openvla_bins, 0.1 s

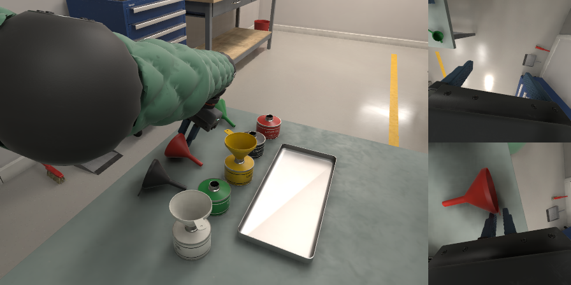R -81 -5 802, -42 78 46, -80 -56 22, 15. L -368 -570 851, -2 83 55, -83 -32 46, 110. Camera 460, 1 -83 -55

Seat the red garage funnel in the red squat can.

128 128 128 128 128 128 1 128 128 128 128 128 128 255
